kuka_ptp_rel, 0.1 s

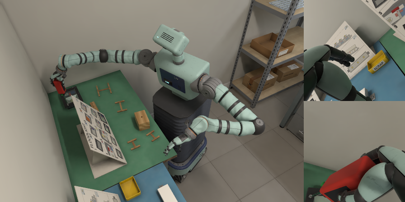R joints 64 77 -23 74 86 -113 89, 587 -553 231, -1 0 -100, 63 -78 -1, 36, tips 11 13 104, 18 61 105, 3 62 105. L joints 9 77 1 142 51 -59 68, 464 266 148, 43 -12 -89, -86 23 -45, 81, tips 13 10 103, 18 -89 104, 3 -89 105. Torso joints 186. Base. Camera 985 637 1165, -51 -48 -71, -66 75 -4

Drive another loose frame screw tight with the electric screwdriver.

R: PTP_REL {A1 0.02, A2 -0.23, A3 -0.17, A4 0.00, A5 -0.15, A6 -0.11, A7 0.47}
R: GRIP(21.6)
